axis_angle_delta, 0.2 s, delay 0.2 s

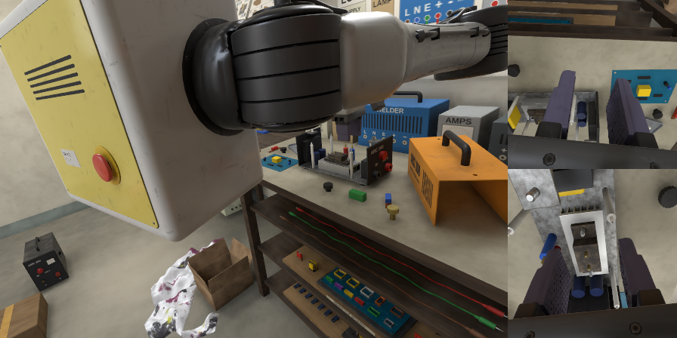R 574 -112 146, 0 0 -100, -97 24 0, 46. L 421 130 223, 0 0 -100, 48 88 0, 32. Base. Camera -211 -380 395, 71 60 -37, 59 -79 -16

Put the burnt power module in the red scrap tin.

right position: 3.1 4.9 -3.2; rotation: 0.01 -0.07 -1.00 2.4
left position: 0.0 0.0 0.0
base: 0.0 0.0 0.0
